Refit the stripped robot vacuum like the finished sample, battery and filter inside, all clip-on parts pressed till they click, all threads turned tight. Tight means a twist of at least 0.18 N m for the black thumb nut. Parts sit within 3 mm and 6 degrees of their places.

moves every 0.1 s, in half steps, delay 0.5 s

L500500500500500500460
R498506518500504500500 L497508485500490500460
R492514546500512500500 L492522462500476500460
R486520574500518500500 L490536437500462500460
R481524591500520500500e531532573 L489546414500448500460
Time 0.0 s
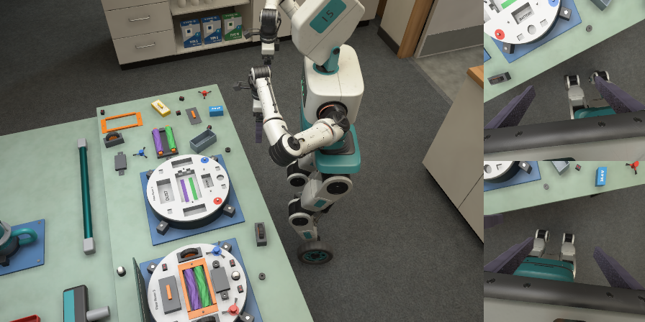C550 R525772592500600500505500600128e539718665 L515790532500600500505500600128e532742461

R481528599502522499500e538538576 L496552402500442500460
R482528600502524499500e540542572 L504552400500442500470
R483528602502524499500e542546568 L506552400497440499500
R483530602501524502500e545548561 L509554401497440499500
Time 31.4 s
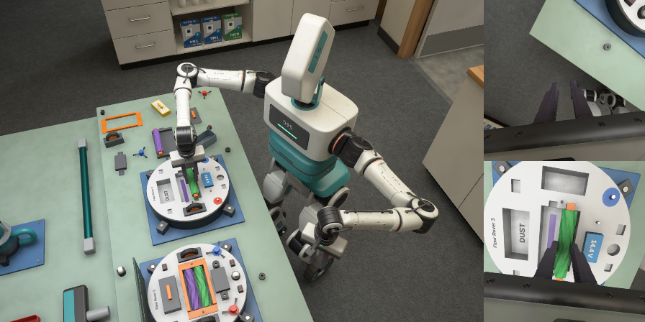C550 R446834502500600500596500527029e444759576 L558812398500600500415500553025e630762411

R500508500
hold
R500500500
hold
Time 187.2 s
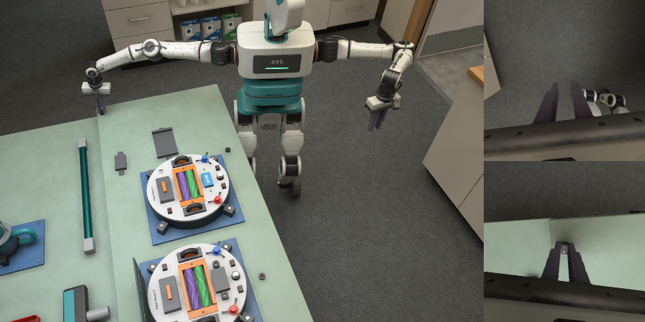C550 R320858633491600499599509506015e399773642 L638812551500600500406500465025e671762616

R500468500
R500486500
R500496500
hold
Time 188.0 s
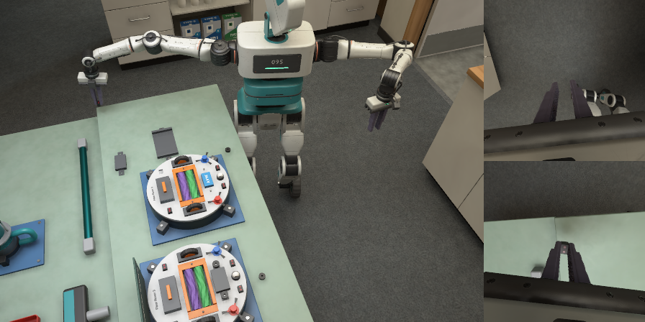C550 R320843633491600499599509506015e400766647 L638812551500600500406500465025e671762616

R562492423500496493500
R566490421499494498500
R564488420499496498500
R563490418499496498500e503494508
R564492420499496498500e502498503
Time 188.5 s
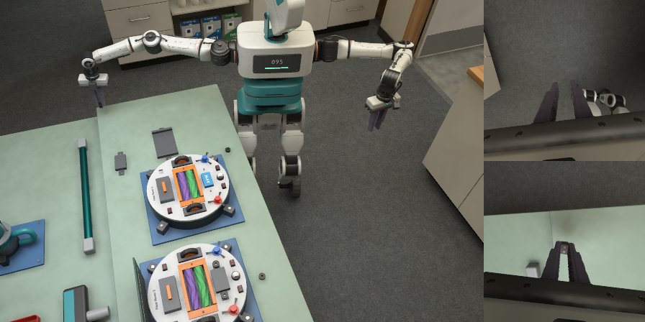C550 R327843625498600500600502507015e400764646 L638812551500600500406500465025e671762616

R564490420499496498500e498500494
R564490420500494500500
R565490417500494500500
R566492418499496498500
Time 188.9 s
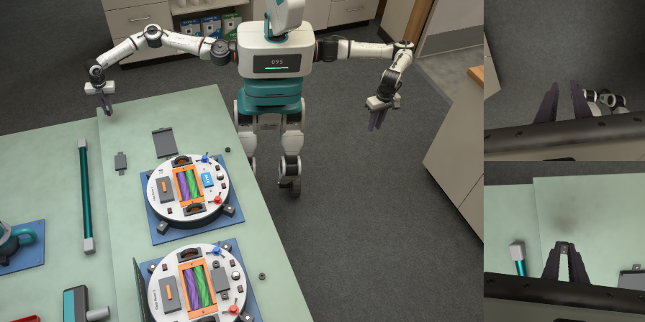C550 R341840608500600501599500510015e401760651 L638812551500600500406500465025e671762616

R564490420499496498500
R563490418499496498500
R563490418500496500500
R563490418500494500500
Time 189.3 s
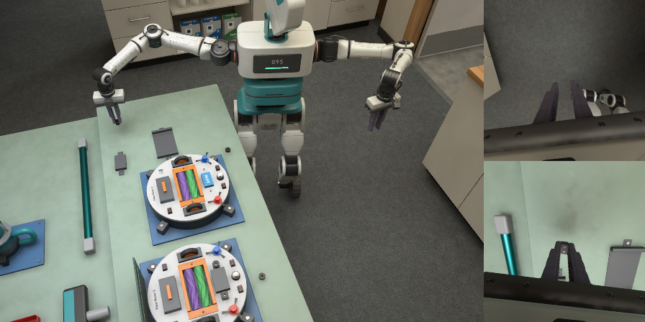C550 R355838590499600500599501514015e401759648 L638812551500600500406500465025e671762616

R563492421
R563492421499496498500
R564490420499494498500
R564490420
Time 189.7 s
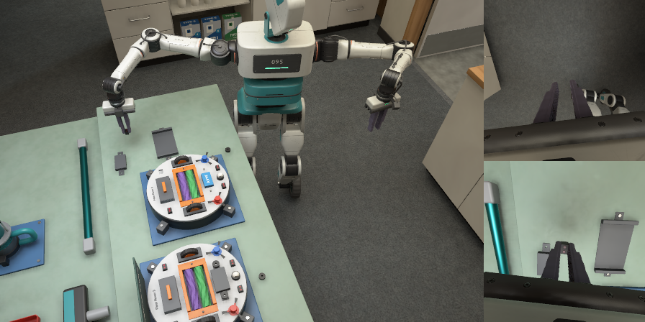C550 R370836572500600500599500517015e399762639 L638812551500600500406500465025e671762616

R563490418500496500500
R563490418500494500500
R563490418e518516419
R563492421498496501500e524512420
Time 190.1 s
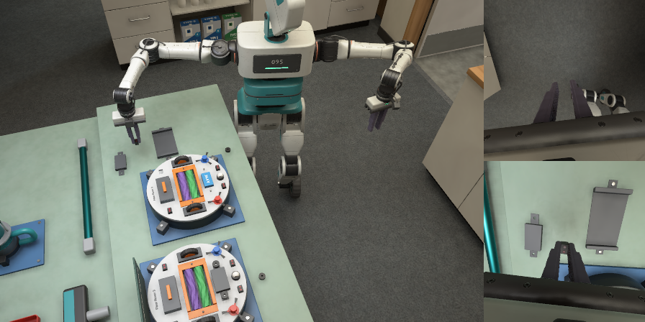C550 R384834554500600500598500521015e398767625 L638812551500600500406500465025e671762616

R561496424498496501500
R553504434500496500500
R532516458
R513526484
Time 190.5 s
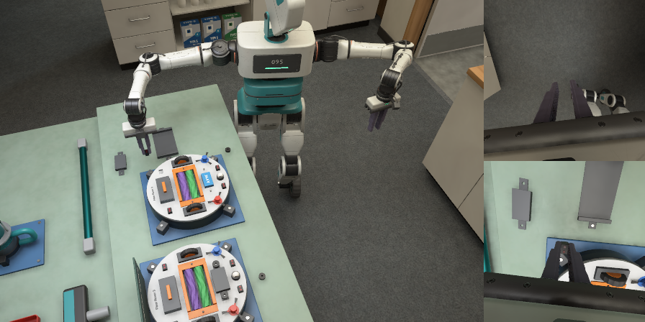C550 R399832536500600501597499525015e401773607 L638812551500600500406500465025e671762616

R502518496
hold
R500500500
hold
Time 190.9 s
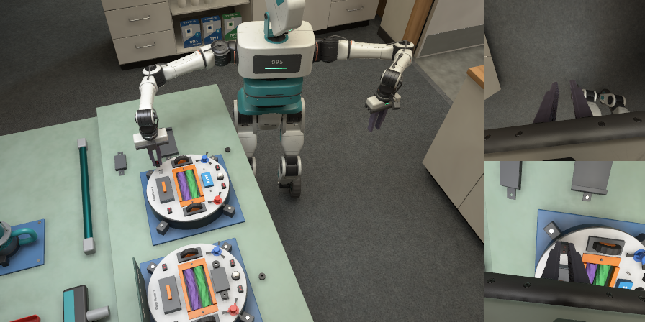C550 R411831520500600501596500527015e407776593 L638812551500600500406500465025e671762616

hold
R500504500
R501506502500498500500
R501512502
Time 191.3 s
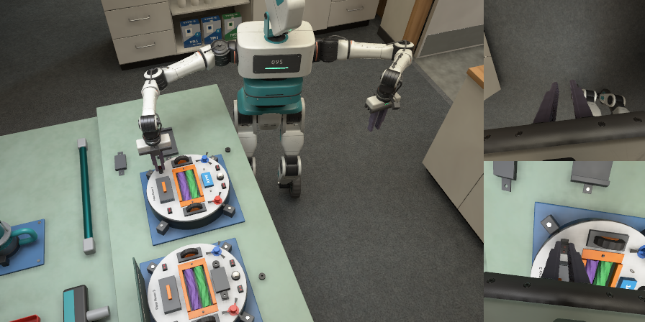C550 R412835519500600500596500527015e407776593 L638812551500600500406500465025e671762616

R500516500
R500512500
R500506500
R500510500
R500516500
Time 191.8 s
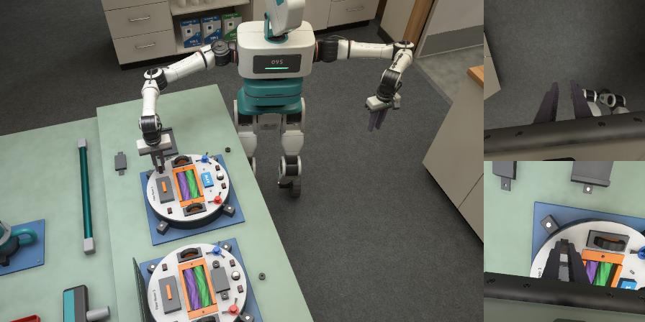C550 R412835519500600500596500528015e407777593 L638812551500600500406500465025e671762616

R500518500500500500500
hold
hold
R500520500
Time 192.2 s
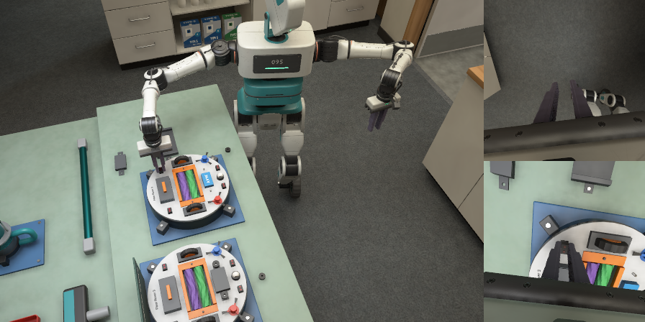C550 R412837519500600500596500528015e407777594 L638812552500600500406500465025e671762616

R500524500
R500530500
R502534499
R501522497
R502520499
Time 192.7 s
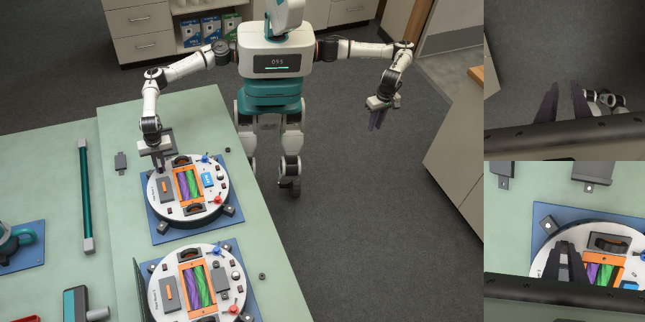C550 R412837519500600499596500528015e407777594 L638812552500600500406500465025e671762616

R502508499
R503494498
R503488498
R503484498
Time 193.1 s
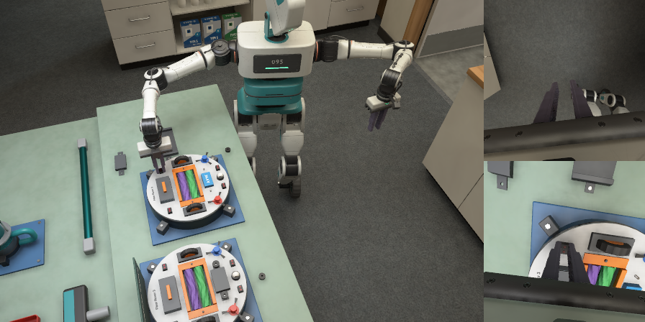C550 R411839520500600500596500528015e407778594 L638812552500600500406500465025e671762616

hold
hold
R503492498500500500510
R503500498500500500507
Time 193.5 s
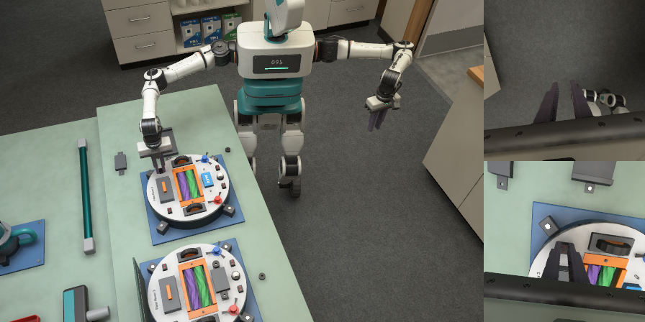C550 R411839520500600500596500528015e407778594 L638812551500600500406500465025e671762616

R503502498
hold
hold
R498496501
R498472501
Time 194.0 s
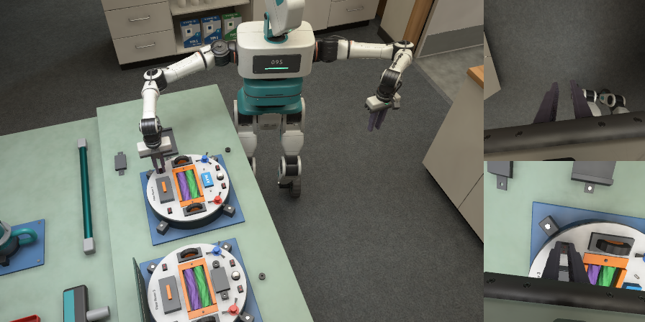C550 R411839520500600500596500528015e407778594 L638812551500600500406500465025e671762616

R497448502500496500500
R479436511500482500500
R456444524500466500540
R431482538500448500540
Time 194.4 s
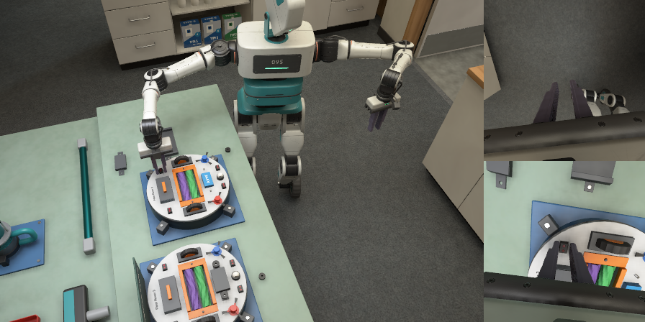C550 R412839519500600500596500528022e407778594 L638812551500600500406500465025e671762616

R418522546500432500540
R411542551500426500540
R410544552500426500540
R409544550500426500540
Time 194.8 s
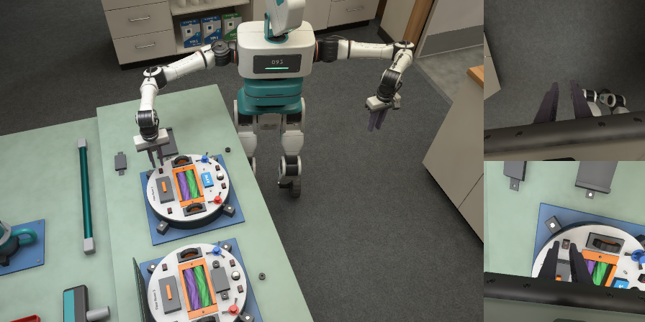C550 R407827522500600500591500541022e406774596 L638812551500600500406500465025e671762616

R409544550500424500534
R410542549501424502500
R412542548499426503500
R423542543498436501500
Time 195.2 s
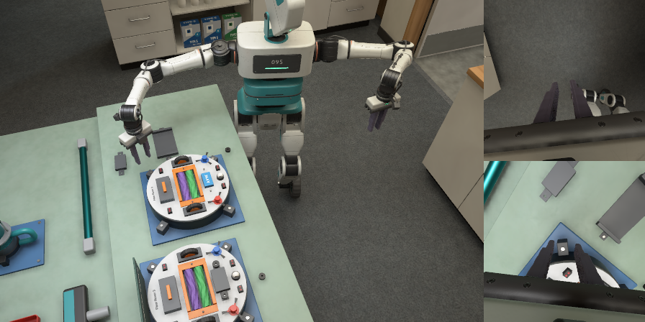C550 R388834533500600500557500582062e402774606 L638812551500600500406500465025e671762616

R438542536500448500500
R463538520501468502500
R487532506501488502500
R498518501
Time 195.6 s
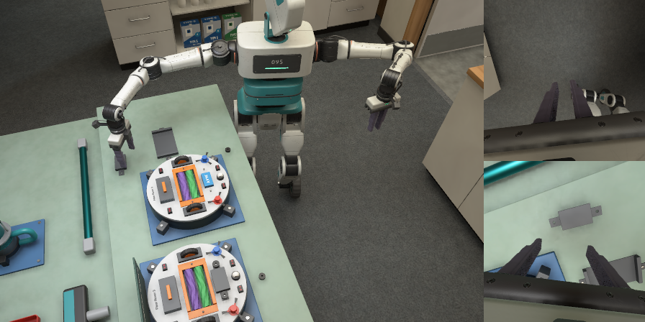C550 R368843544500600500504500600096e400774611 L638812551500600500406500465025e671762616

hold
hold
hold
hold
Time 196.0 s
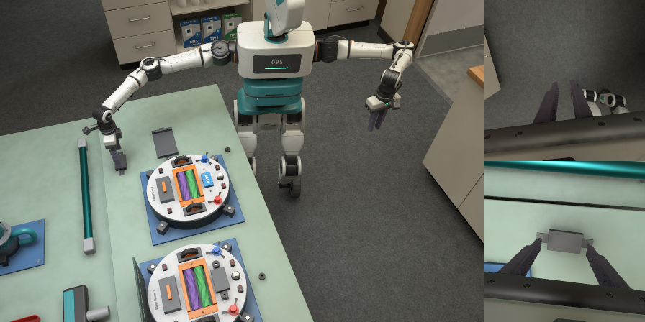C550 R359852549500600500479500598096e401776610 L638812551500600500406500465025e671762616

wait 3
R500516500
R498534501
R498534501
R500524500
R500514500
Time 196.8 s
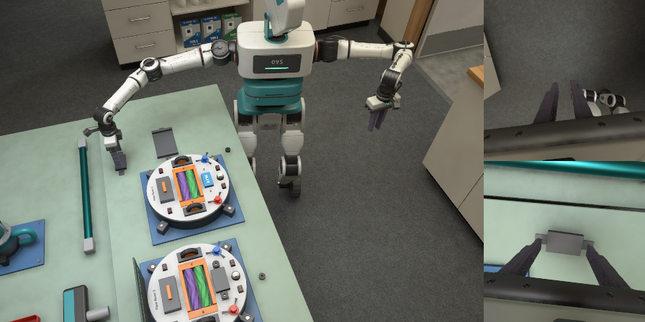C550 R359853549500600500479500598096e401776610 L638812551500600500406500465025e671762616

R500504500
hold
R500500500500498500460
R500500500500498500460
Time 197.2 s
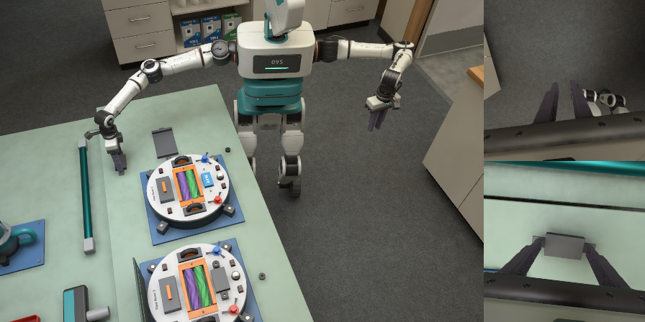C550 R358858549500600500479500598096e401778609 L638812551500600500406500465025e671762616

R500500500500500500460
hold
R500500500500500500460
R500500500500500500490
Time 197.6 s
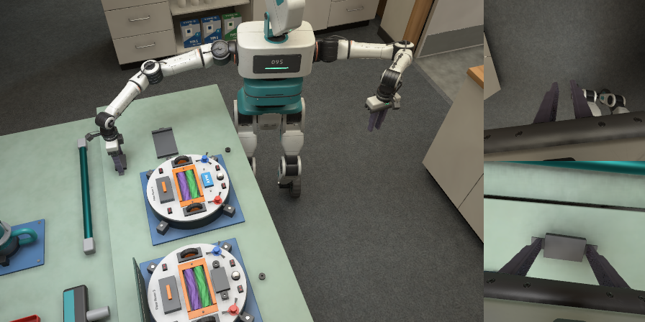C550 R358860549500600500478500598096e401778609 L638812551500600500406500465025e671762616

R500496500500500500490
R500482500500500500490
R500464500
R500448500
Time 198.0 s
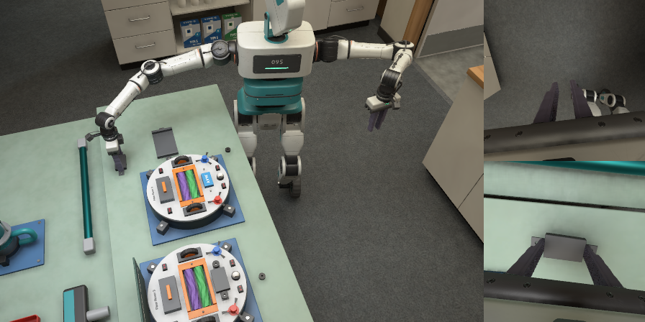C550 R358860549500600500478500598081e401778609 L638812551500600500406500465025e671762616

R500440500
R500450500
R500468500
R500486500
R500496500
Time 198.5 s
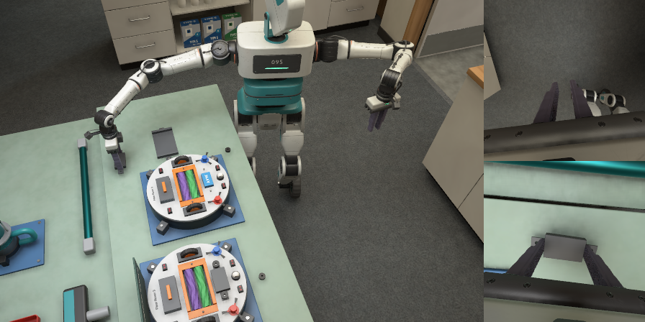C550 R358854549500600500478500598081e401776610 L638812551500600500406500465025e671762616

hold
hold
hold
hold
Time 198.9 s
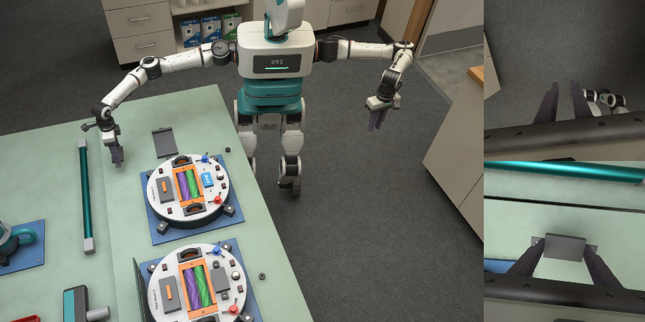C550 R358845549500600500478500598081e400774611 L638812551500600500406500465025e671762616

R528490489
R558478476
R577470468500498500500
R588466464
R594464460
R595464459499498498500
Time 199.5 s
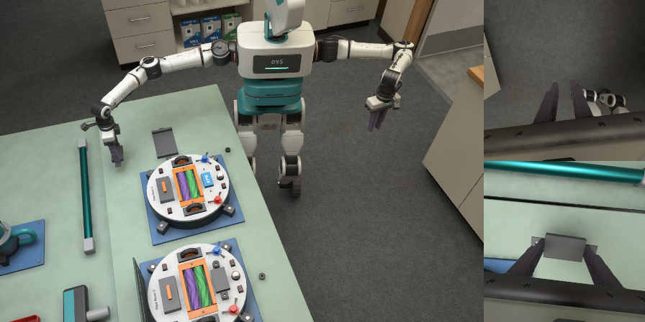C550 R359844548500600500478500598081e400774612 L638812551500600500406500465025e671762616

R595464462e504494476
R595464462
R594464460502498499500
R594466460
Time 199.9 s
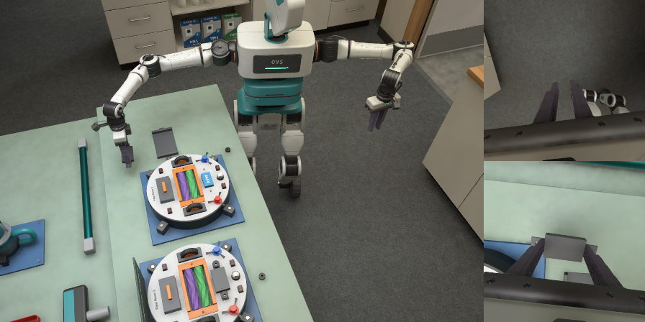C550 R374838542499600500477500597081e400773613 L638812551500600500406500465025e671762616

R595468459499498498500
R598472460499498498500
R598484460
R599496457500498500500
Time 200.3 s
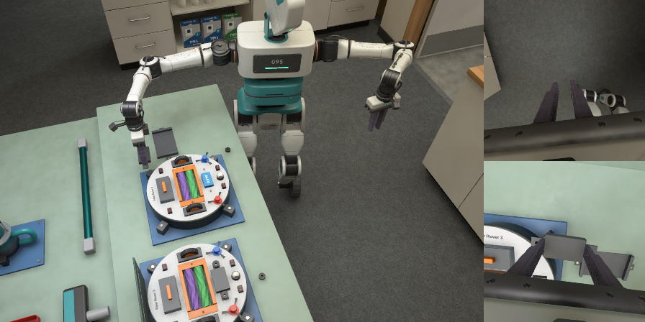C550 R398829532500600500476500597081e402773605 L638812551500600500406500465025e671762616

R600500459
R600500459500498500500
R600504459499498498500e544498440
R598512460499498498500
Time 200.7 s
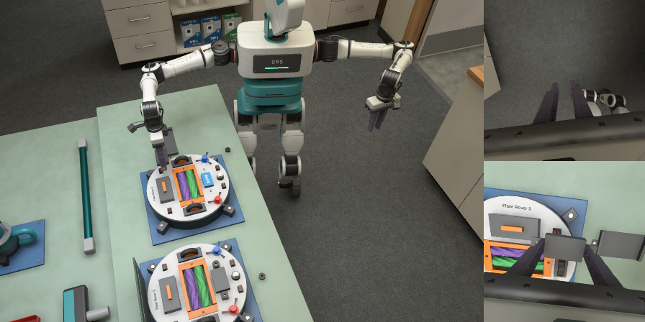C550 R420823524500600500475500597081e407774593 L638812551500600500406500465025e671762616

R588524464
R575536468500498500500
R546540479
R521534491
